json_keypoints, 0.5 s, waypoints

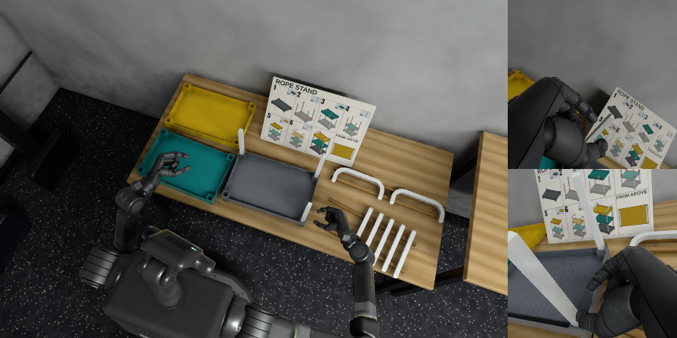R 500 -322 134, 4 81 -58, 100 -4 2, 16, tips 15 25 124, 16 68 125, 7 43 71, -10 40 63, -22 40 57. L 473 171 319, 53 -82 -22, -85 -51 -13, 13, tips 15 -27 124, 15 -66 126, 6 -44 75, -10 -40 66, -22 -39 60. Base. Camera 53 -228 1437, 39 14 -91, 33 -94 0
{"right": {"points": [494.7, -419.9, 203.4, 481.9, -321.4, 133.7, 517.8, -323.0, 134.2], "thumb": [15.4, 24.5, 124.5], "index": [15.6, 67.7, 125.3], "middle": [6.5, 43.2, 71.1], "ring": [-9.7, 40.3, 63.4], "little": [-21.8, 39.5, 57.3]}, "left": {"points": [409.0, 268.9, 345.2, 458.7, 162.2, 316.7, 486.6, 179.1, 321.1], "thumb": [14.9, -27.2, 124.2], "index": [15.0, -66.3, 125.8], "middle": [6.2, -43.8, 74.7], "ring": [-9.8, -40.1, 65.9], "little": [-21.6, -38.9, 59.6]}, "base": [0.0, 0.0, 0.000]}

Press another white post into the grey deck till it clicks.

{"right": {"points": [491.4, -430.1, 203.5, 519.4, -371.6, 101.0, 551.9, -374.8, 114.1], "thumb": [15.5, 25.5, 124.5], "index": [14.6, 68.7, 125.3], "middle": [6.5, 43.9, 73.1], "ring": [-9.6, 40.1, 66.2], "little": [-20.8, 39.4, 58.6]}, "left": {"points": [409.0, 269.3, 345.1, 458.7, 162.5, 316.8, 486.8, 179.6, 321.2], "thumb": [14.7, -27.3, 123.7], "index": [14.3, -66.4, 125.1], "middle": [6.1, -43.7, 74.6], "ring": [-9.4, -40.2, 66.1], "little": [-21.2, -39.2, 60.1]}, "base": [0.0, -0.1, 0.000]}
